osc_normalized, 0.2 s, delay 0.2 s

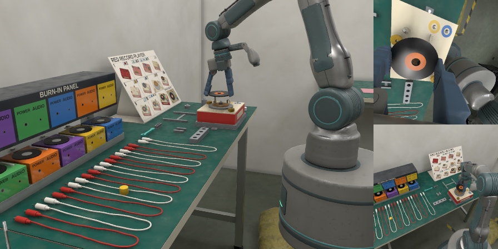R 390 -250 121, -20 -2 -98, -98 10 20, 84. Base. Camera 205 1051 382, 26 -92 -29, -96 -27 -1

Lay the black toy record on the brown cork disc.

[-0.014, 0.013, -0.020, 0.007, 0.012, 0.055, -0.72, 0.000, 0.000, 0.000]
